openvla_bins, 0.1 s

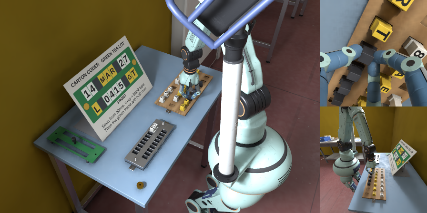R 137 -57 1485, 0 71 71, -86 -36 36, 11, tips 0 -25 147, 7 4 145, -6 4 146. Base. Camera 1049, 0 -71 -71

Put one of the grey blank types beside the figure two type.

128 125 125 128 128 128 0 128 128 128 128 128 128 128 128 128 128 128 128
